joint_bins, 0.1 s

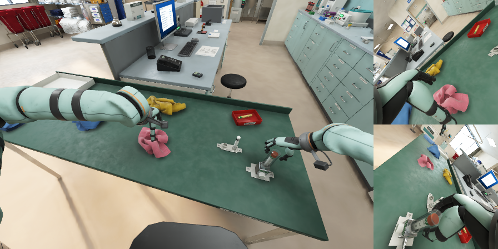R joints 31 85 -43 112 108 -48 -9, 417 -318 160, -1 -1 -100, 65 76 -2, 40, tips 12 14 104, 18 66 105, 4 66 105. L joints 81 64 -72 131 85 -99 118, 429 143 266, 0 0 -100, -100 0 0, 81, tips 13 10 103, 18 -89 104, 3 -89 105. Torso joints 330. Base. Camera 99 5 641, 69 5 -72, 7 -100 0

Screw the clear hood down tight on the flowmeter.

137 117 128 110 157 90 91 126 128 128 128 128 128 128 128 128 128 128 128 128 128 128 128 128 255 128 128 128 128 128 128 128 128 128 128 128 128 128
